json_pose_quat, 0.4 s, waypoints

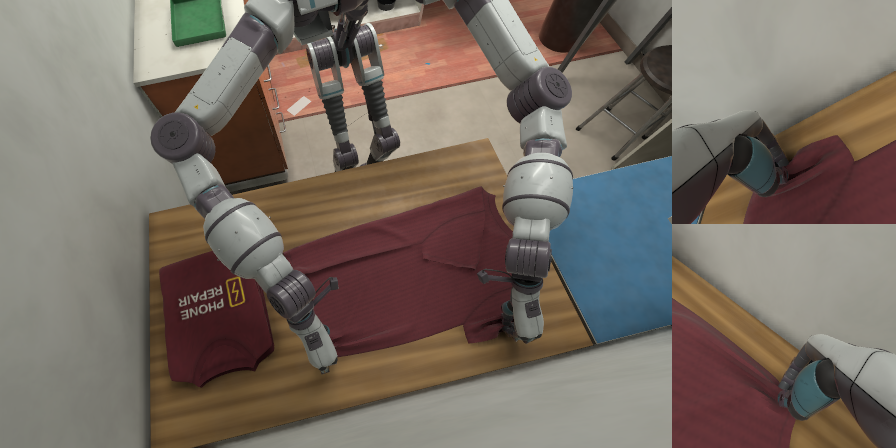R 864 -476 820, 0 1 -100, 100 -5 0, 0, tips 20 53 151, 26 70 154, 6 67 152. L 991 -3 820, 0 0 -100, -100 6 0, 0, tips 17 -54 150, 25 -69 154, 5 -67 153. Base. Camera 951 -431 1801, -39 11 -92, 38 92 -5
{"right": {"position": [0.864, -0.476, 0.820], "rotation": [0.004, -0.724, -0.689, -0.006], "gripper": 0.000, "thumb": [0.020, 0.053, 0.151], "index": [0.026, 0.070, 0.154], "middle": [0.006, 0.067, 0.152]}, "left": {"position": [0.991, -0.003, 0.820], "rotation": [0.001, 0.687, -0.727, 0.001], "gripper": 0.000, "thumb": [0.017, -0.054, 0.150], "index": [0.025, -0.069, 0.154], "middle": [0.005, -0.067, 0.153]}, "base": [0.000, 0.000, 0.000]}

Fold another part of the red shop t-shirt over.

{"right": {"position": [0.864, -0.476, 0.824], "rotation": [0.001, -0.718, -0.696, -0.003], "thumb": [0.026, 0.081, 0.137], "index": [0.029, 0.048, 0.144], "middle": [0.007, 0.060, 0.149]}, "left": {"position": [0.991, -0.002, 0.833], "rotation": [0.001, 0.693, -0.720, 0.001], "thumb": [0.026, -0.081, 0.137], "index": [0.028, -0.047, 0.144], "middle": [0.006, -0.059, 0.149]}}
